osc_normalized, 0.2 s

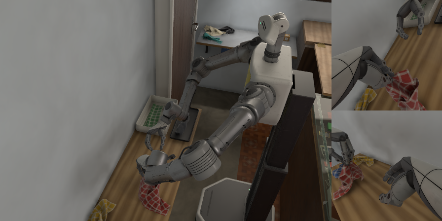R 529 191 144, -27 61 -75, 91 41 0, 36, tips 14 25 134, 25 77 136, 7 77 136, -12 77 131. L 511 384 177, -1 1 -100, -83 56 1, 0, tips 17 -42 134, 27 -53 135, 7 -53 136, -12 -52 132. Base. Camera 178 1222 1371, 21 -72 -66, -96 -29 1

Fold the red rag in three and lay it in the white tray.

[0.003, -0.038, 0.012, 0.102, 0.037, -0.018, 0.30, 0.000, 0.000, 0.000, 0.000, 0.000, 0.000, 0.000, 0.000, 0.000, 0.000, 0.000, 0.000, 0.039, -0.038, 0.164, -0.003, 0.006, 0.076, 1.00, 0.003, -0.006, -0.004, 0.000, 0.000, 0.000, 0.000, 0.000, 0.000, 0.000, 0.000, 0.000, 0.000, 0.000, 0.000]
